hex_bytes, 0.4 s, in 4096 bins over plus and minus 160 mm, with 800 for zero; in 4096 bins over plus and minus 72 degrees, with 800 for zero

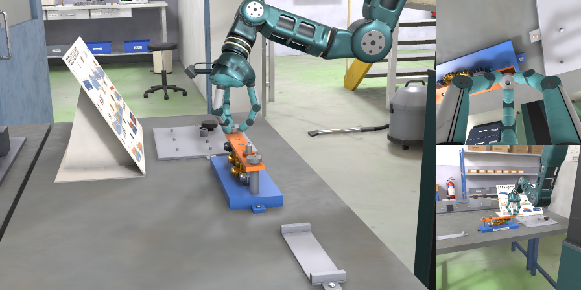R 26 332 1295, 0 100 0, 64 0 77, 22, tips 0 -21 151, 16 9 151, -16 9 151. Camera 429, -1 28 96, 100 2 0

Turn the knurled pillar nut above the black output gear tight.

7FE7FC7FC801801B4AF33800800800800800800800800800
